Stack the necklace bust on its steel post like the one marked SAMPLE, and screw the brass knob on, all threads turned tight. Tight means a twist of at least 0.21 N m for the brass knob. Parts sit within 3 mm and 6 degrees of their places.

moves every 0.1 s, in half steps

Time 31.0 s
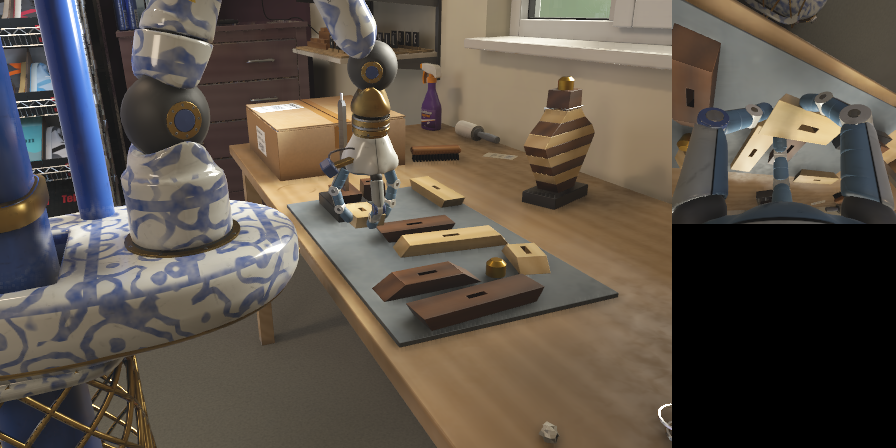C520 R510577478496599515475484596042t500477643i530511645m470511645e467449454

R473386518504498501500
R473386518502496502500
R471386518503496504500i479497493
R472386520505496503500
R470388525505496503500
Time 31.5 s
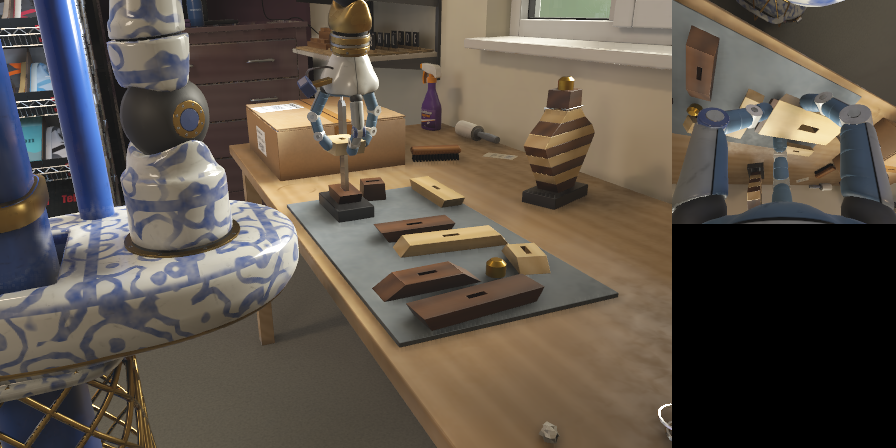C520 R502546482495598519473481594042t500477643i530511645m470511645e446444434

R473390536505496503500
R478396552
R486412572505496503500m521498493
R495434593505496503500
R504460609505496503500t500501500i479497493
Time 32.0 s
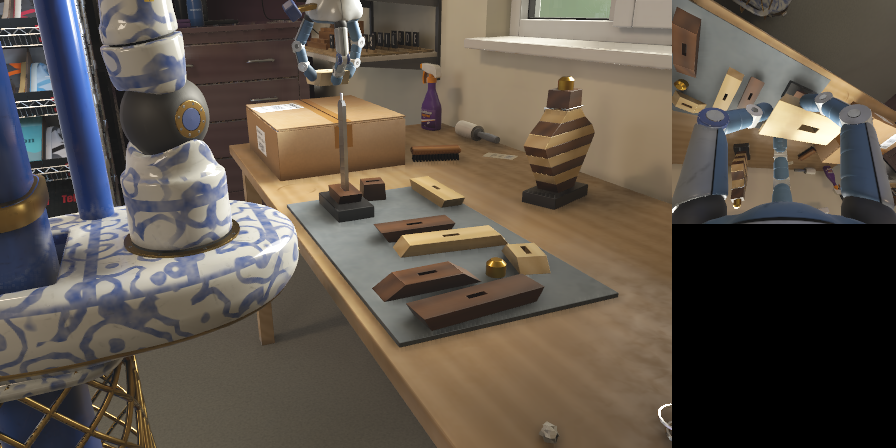C520 R497521498493597521470478593042t500477643i530511645m470511645e442444431

R512484616507496503500
R517504619
R520518618506498501500i479498493
R524526614506498501500
R522526604506498501500
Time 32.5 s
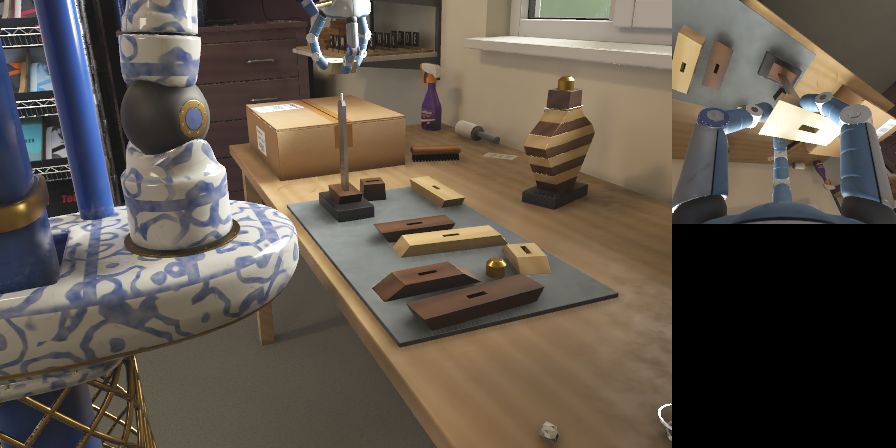C520 R501522529491597524468474591042t500477643i530511645m470511645e455446453

R517520584
R513514561i478498493
R507508535m521498493
hold
R500500502
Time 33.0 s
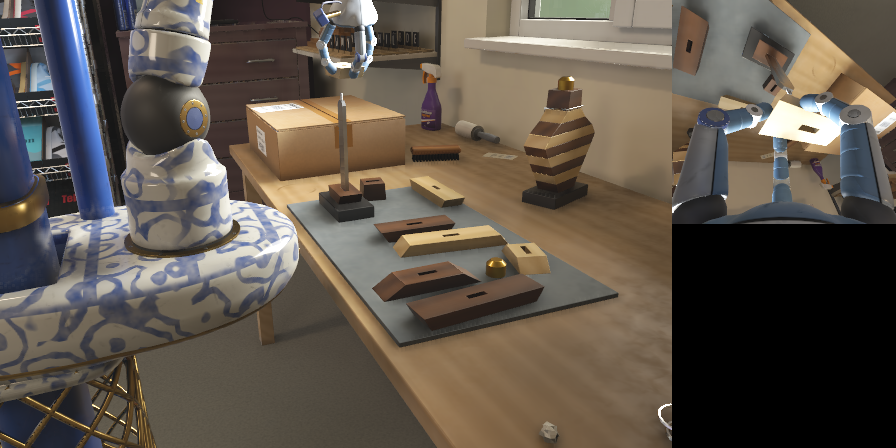C520 R504526543491596525468473591042t500477643i530512645m470511645e461450463

hold
hold
Rm522499493
hold
hold
R498506492
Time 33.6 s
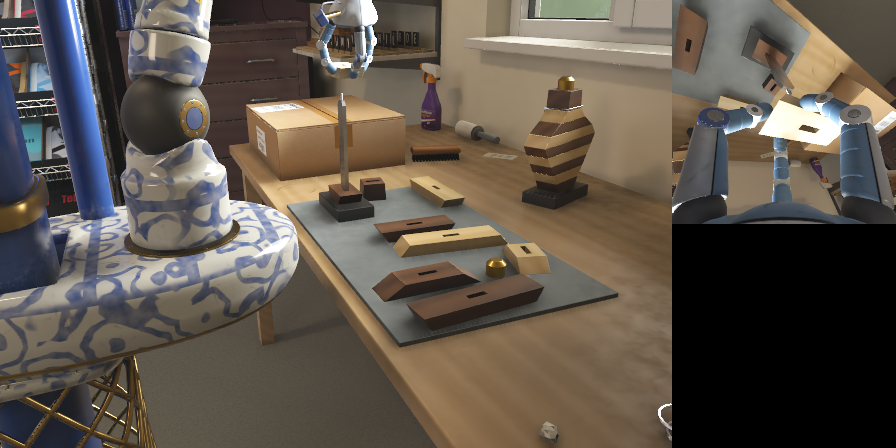C520 R504526543491596526468473591042t500477643i530512645m470512645e461450463

R497514484m522498493
R495520477
R493522475
R494518479498498502500i478499493
R497512486
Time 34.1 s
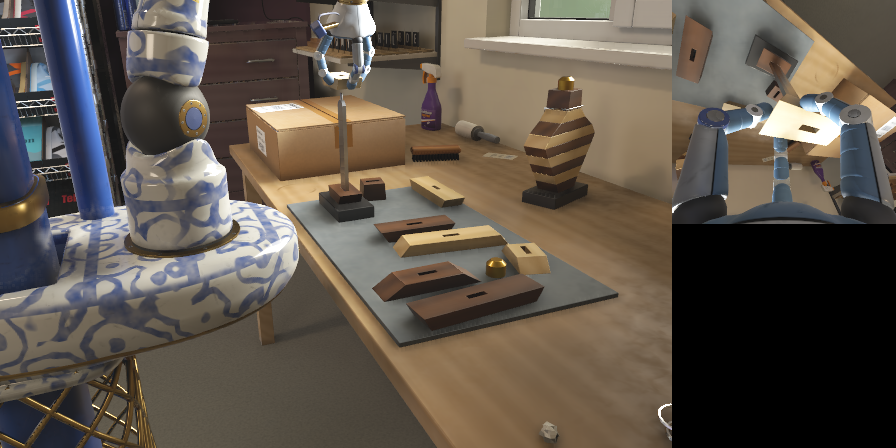C520 R502530537490596526467473590042t500477643i530512645m470512645e460449460

R498506492
R499502496
hold
hold
hold
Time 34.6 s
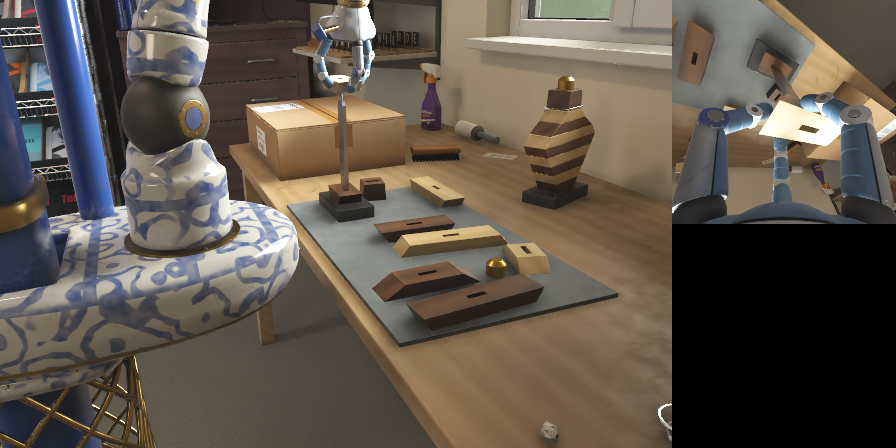C520 R502532537490596525467473590042t500477643i530512645m470512645e460449460

hold
R500506500t500500499
R500516498i477498493m522499493
R500520498t500499500
R500518500t500502499i481494493m519495493
R500518500
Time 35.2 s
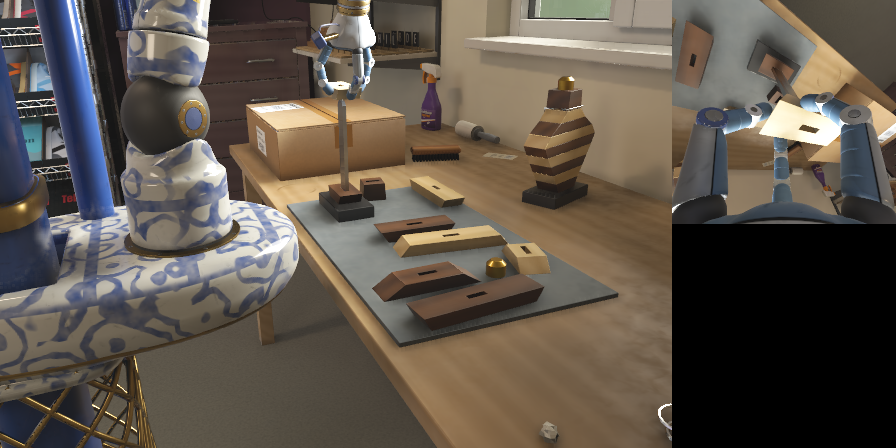C520 R502535536490596525467473590043t500477642i530512645m470512645e461449461

R500520500
R500518500i480496494m519496494e496502509
R500516500
R498510500
hold
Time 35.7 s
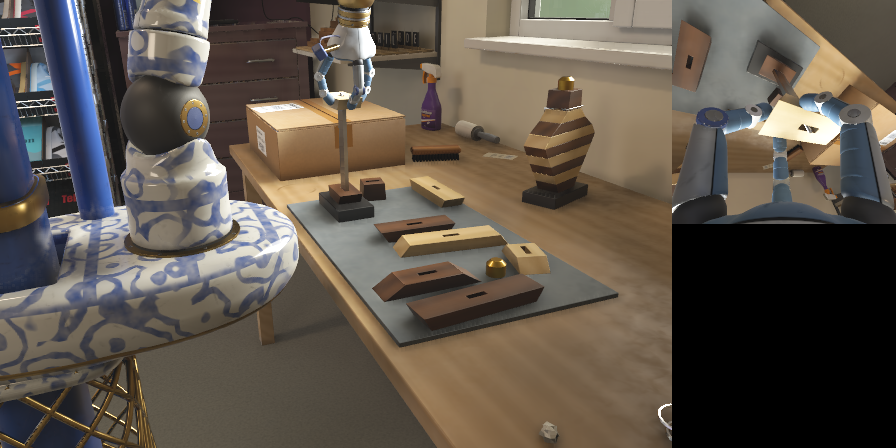C520 R502540537490596525467473590042t500477642i530511645m470511645e461450463

hold
hold
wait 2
R500512500
R500526500i480497494
R500540500
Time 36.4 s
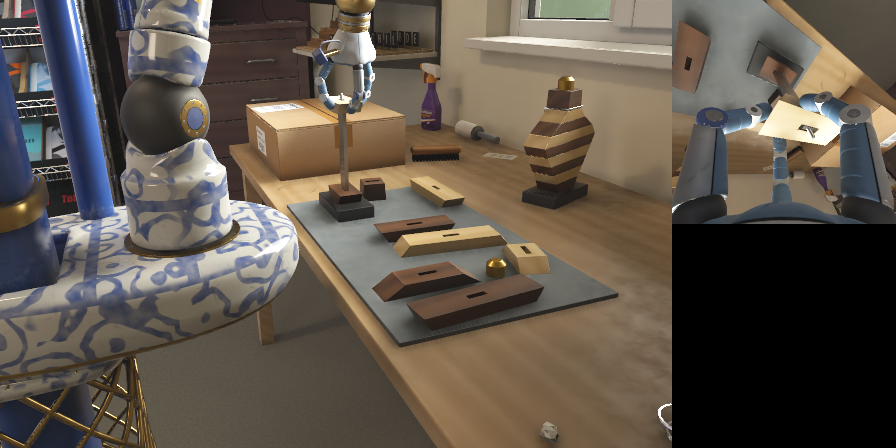C520 R502543537490596525467473591042t500477642i530511645m470511645e461450464

R500550498
R500556498m520497494
R500556500
R500558500
R500560498
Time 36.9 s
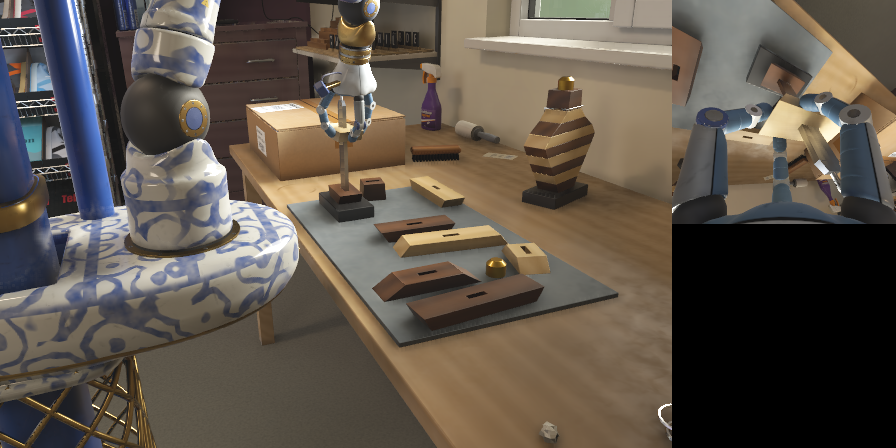C520 R502558537490596525467473590042t500477642i530511645m470511645e465453469

R498564498t500502500
R498564498
R500564498m520498494
R500564498
R500558498i480496493
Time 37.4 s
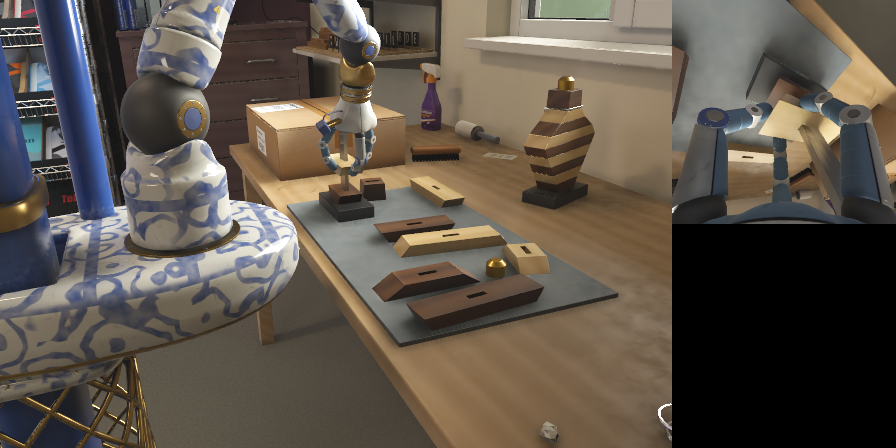C520 R503575537490596525467473590042t500477643i530511645m470511645e472459475

R498550498t500502499
R498536500
R498524500m521498494
R500512498
hold
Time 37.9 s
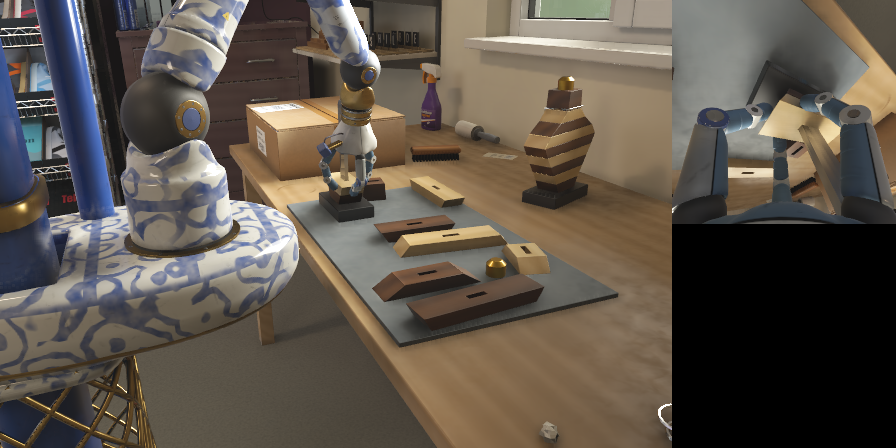C520 R503584537490596525467473591042t500477643i530512645m469511645e476463479

hold
R498498500
Ri486496495m516498495
Rt500501500i495499499m506499499
Rt500499500i500501500m500501500
Ri501501500m499501500
Rt500498500i501501500m499501500
Rt500497500i502501500m499502500
Rt500492501i504504500m496504500
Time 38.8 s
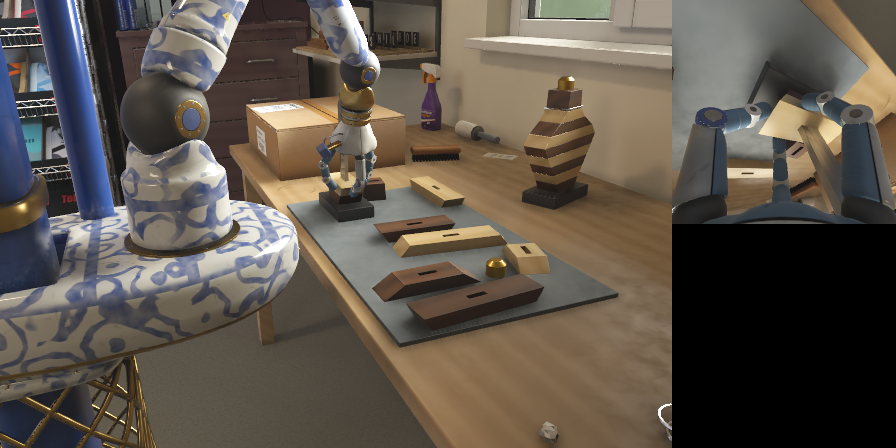C520 R502584537490596525467473590047t500475643i532513646m466512645e476463479

Rt500485503i507507501m492509501
Rt500485503i505507501m493510501
Ri504506501m498506501
Rt500494501
Ri501502500
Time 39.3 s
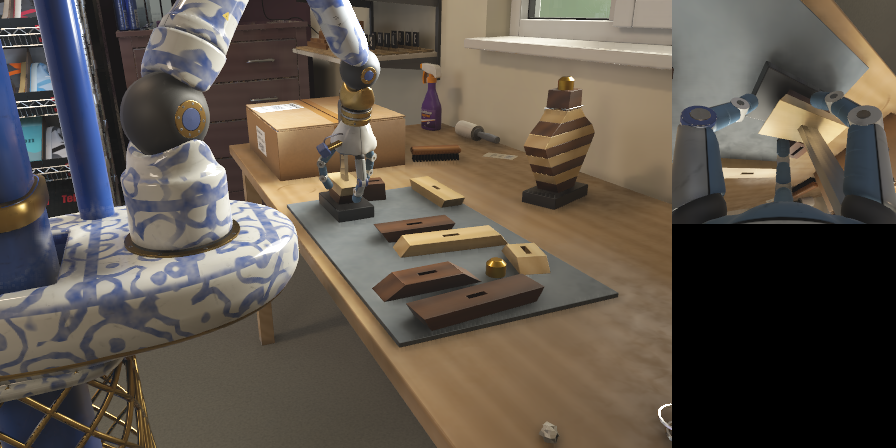C520 R502584537490596525467473590071t500458646i538521647m461521646e476463479

R502496498m501500500
R503482495
R510468488500498500500
R531468473498484498500e501490484
R557480460496464499500e524504487
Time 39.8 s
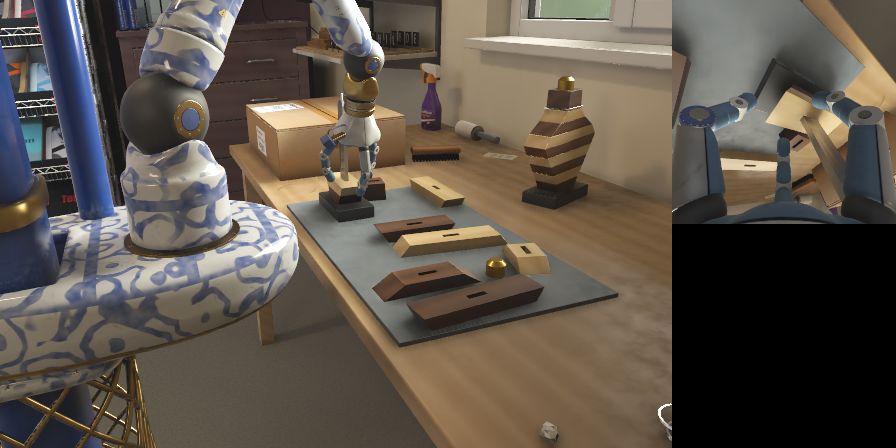C520 R505579534489596524463474589072t500457646i538522647m462522647e475460476

R573496458496440499500e547520492
R573508460495420497500e557532498
R571514461495412495500
R570516461496410493500
R570518463498412492500
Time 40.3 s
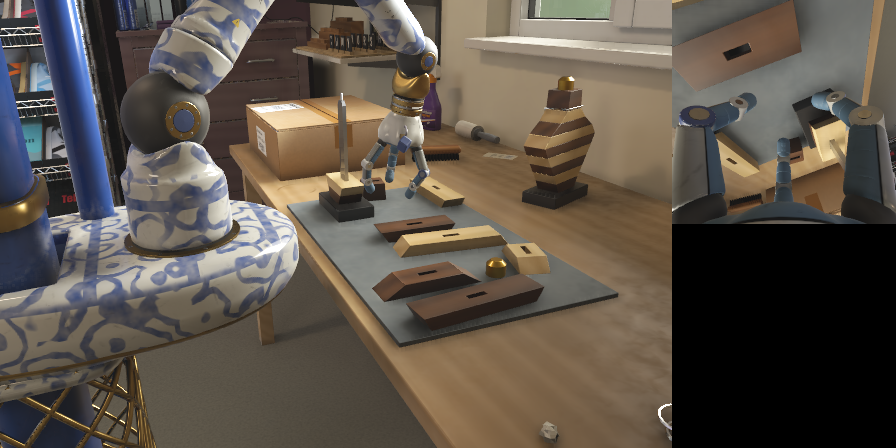C520 R525581522481598509413479544072t500457646i538522647m462522647e489468475

R568516463500412492500
R566516464500416492500
R562516465500424492500e529526494
R551512471501448496500e522520496
R538508478502474498500
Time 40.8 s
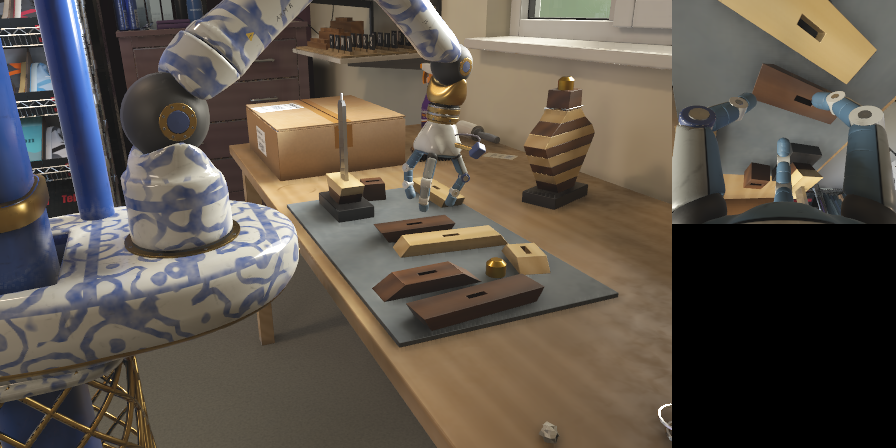C520 R542585513486599497404485477072t500457646i538522647m462522647e499476473

R520504488500490498500
R507502496
R500500500
hold
hold
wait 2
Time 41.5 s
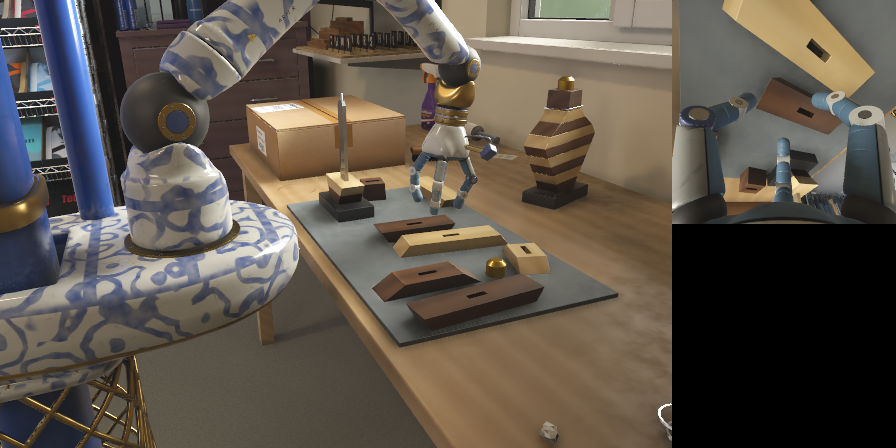C520 R544586511487599496405486473072t500457646i538522647m462522647e501477473

R498514498i499500500m501500500
R498530498
R500538498
R500538498
R500532500
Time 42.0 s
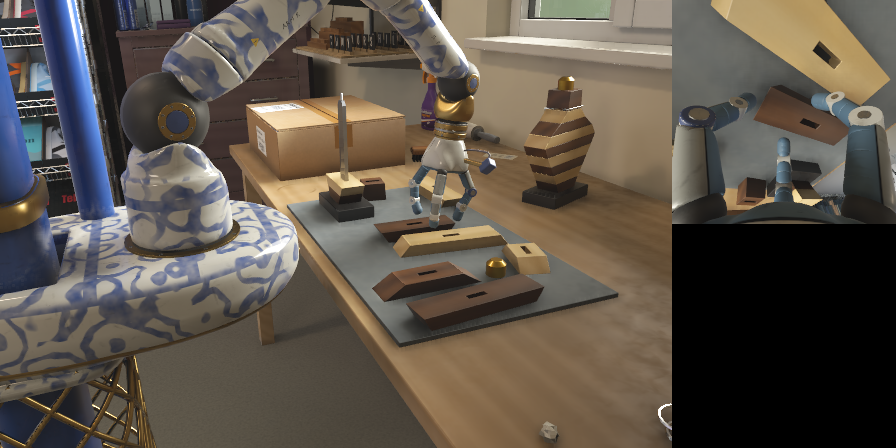C520 R544593511486599496405486473071t500457646i538522647m462522647e503481474

R498524500
R500510500
hold
hold
Rt500505500i495497500m505497500
Rt500511500i490494500m510495500
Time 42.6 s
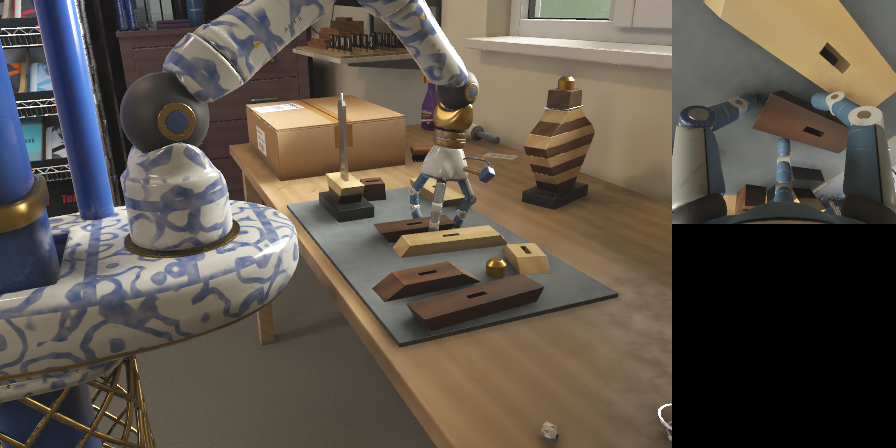C520 R544596511487599496405486473070t500457646i537521647m463521647e504482474

Rt500512500i489494500m510494500
Rt500512500i489494500m511494500
Rt500499500i497499499m503499499
Rt500502498i490495496m510495496
Rt500509496i482491493m518491493
